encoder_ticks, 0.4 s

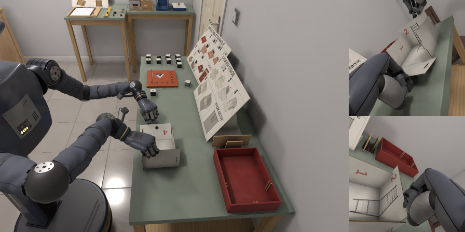R joints 94 10 -106 102 -147 88 -73, 576 38 928, 37 -3 -93, 93 -8 37, 0, tips 21 44 80, 17 48 125, 6 43 74, -10 40 66, -22 39 60. L joints -1 39 11 105 90 -62 -49, 496 291 840, 29 -39 -87, -61 62 -49, 0, tips 21 -44 81, 17 -46 124, 6 -44 74, -10 -40 66, -22 -39 60. Torso joints 633. Base. Camera 720 -507 1627, -9 75 -66, 99 15 3
3121,2159,846,3214,377,3044,1218,0,21,44,80,17,48,125,6,43,74,-10,40,66,-22,39,60,2041,2491,2171,3238,3077,1338,1487,0,21,-44,81,17,-46,124,6,-44,74,-10,-40,66,-22,-39,60,633,0,0,2048

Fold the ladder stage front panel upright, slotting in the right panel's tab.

3112,2153,834,3208,365,3043,1225,0,22,40,83,17,48,125,6,43,75,-10,40,66,-23,39,61,2093,2513,2140,3296,3040,1336,1601,0,21,-44,81,17,-48,125,6,-43,74,-10,-40,66,-23,-39,61,633,0,0,2048
